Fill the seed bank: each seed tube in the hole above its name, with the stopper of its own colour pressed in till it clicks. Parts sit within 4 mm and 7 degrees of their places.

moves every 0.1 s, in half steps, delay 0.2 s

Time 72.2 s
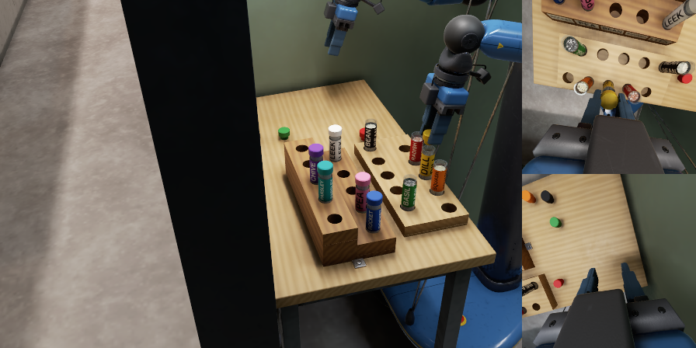C536 R537664610471596498492500600045e631630617 L580673507480598495480501598029e671624510

hold
hold
hold
L500504500
L500508500
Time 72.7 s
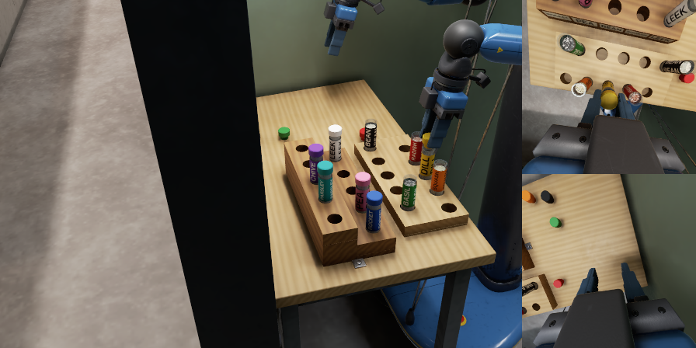C536 R537664610471596498492500600045e631630617 L580675507480598496480500598029e671624511

L500512500
L500516500
L500520500
L500522500
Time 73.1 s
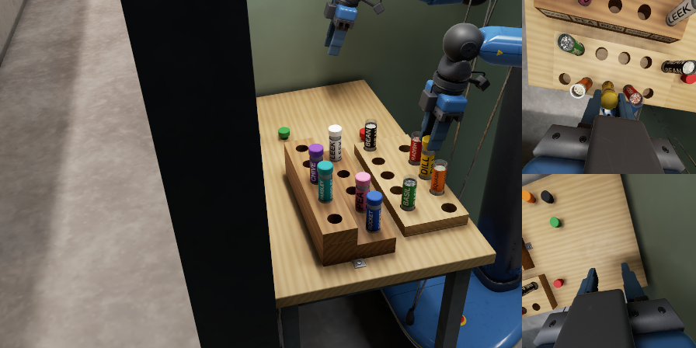C536 R537664610471596498492500600045e631630617 L580677507480598496480500598029e671624511

L503522499
L503528499
L503530499
hold
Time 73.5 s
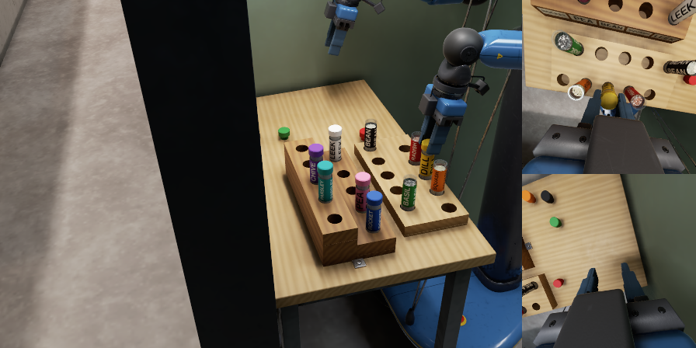C536 R537664610470595497492500600045e631630617 L580679507479598495480500598030e672623511

hold
hold
L503498499
L503468499
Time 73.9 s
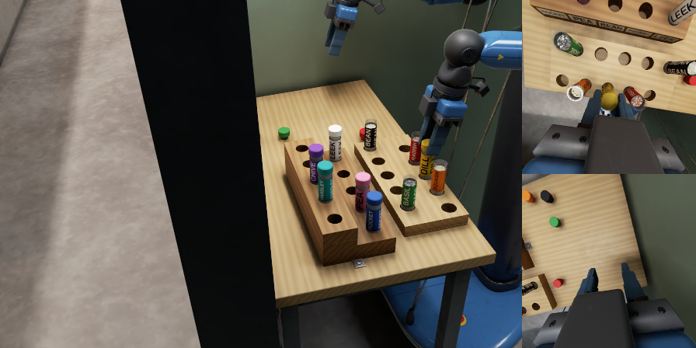C536 R537665610471596498492500600045e631630617 L580679507479598495481500598029e672623511

L496440500
L491434500
L471446501
L450462500
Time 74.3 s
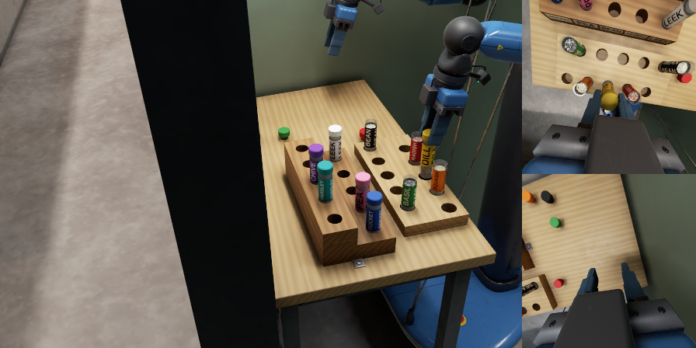C536 R537664610471596498492500600045e631631617 L579669507480598496480500598029e670625511

L424470500
L405474498
L397474496499500502500
L396472498
